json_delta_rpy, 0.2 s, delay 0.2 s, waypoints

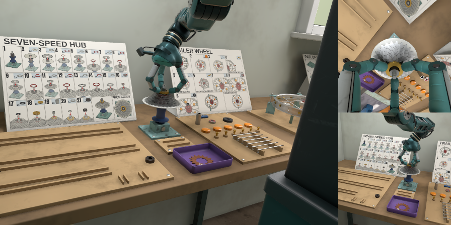R 563 -165 135, 0 0 -100, 21 -98 0, 34, tips 0 -26 136, 22 13 136, -22 13 137. Base. Camera -198 317 367, 79 -53 -32, -52 -84 11

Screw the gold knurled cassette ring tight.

{"arm": {"position": {"x": -1.7, "y": 1.1, "z": 0.0}, "rotation": {"roll": 0.1, "pitch": 0.0, "yaw": -46.2}, "grip": 0.13, "thumb": {"thumb_x": 0.0, "thumb_y": 2.4, "thumb_z": -1.5}, "index": {"index_x": -5.2, "index_y": -3.1, "index_z": -2.3}, "middle": {"middle_x": 6.6, "middle_y": -3.6, "middle_z": -3.2}}, "base": {"forward": 0.3, "left": 0.0, "turn_left": 0.0}}
